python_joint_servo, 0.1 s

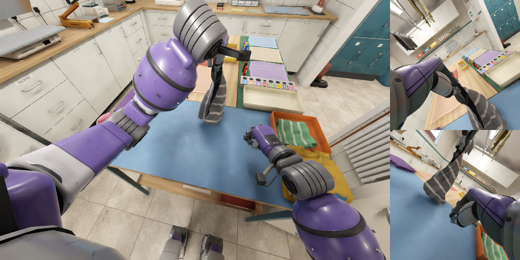R joints 7 30 -15 136 12 -51 17, 421 -124 88, 44 16 -88, 83 30 47, 0, tips 14 43 124, 22 51 125, 4 50 125, -13 51 122. L joints 68 13 -37 117 8 -99 38, 548 32 285, 39 -4 -92, -91 8 -40, 0, tips 16 -40 125, 22 -54 127, 4 -51 125, -13 -47 122. Torso joints 497. Base. Camera 121 16 501, 58 13 -80, 21 -98 0
right.servo_j([0.125, 0.526, -0.256, 2.374, 0.208, -0.891, 0.297])
right.gripper.move(0.000)
right.move_thumb(0.014, 0.043, 0.124)
right.move_index(0.022, 0.051, 0.125)
right.move_middle(0.004, 0.050, 0.125)
right.move_ring(-0.013, 0.051, 0.122)
left.servo_j([1.191, 0.225, -0.648, 2.038, 0.145, -1.728, 0.663])
left.gripper.move(0.000)
left.move_thumb(0.016, -0.040, 0.125)
left.move_index(0.022, -0.054, 0.127)
left.move_middle(0.004, -0.051, 0.125)
left.move_ring(-0.013, -0.047, 0.122)
torso.move(0.497)
base.move(0.000, 0.000, 0.000)

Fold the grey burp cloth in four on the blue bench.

right.servo_j([0.124, 0.526, -0.256, 2.373, 0.208, -0.890, 0.296])
right.move_thumb(0.015, 0.047, 0.123)
right.move_index(0.022, 0.049, 0.124)
right.move_middle(0.004, 0.049, 0.125)
left.servo_j([1.207, 0.214, -0.725, 2.059, 0.092, -1.801, 0.760])
left.move_thumb(0.017, -0.062, 0.115)
left.move_index(0.020, -0.036, 0.119)
left.move_middle(0.005, -0.045, 0.122)
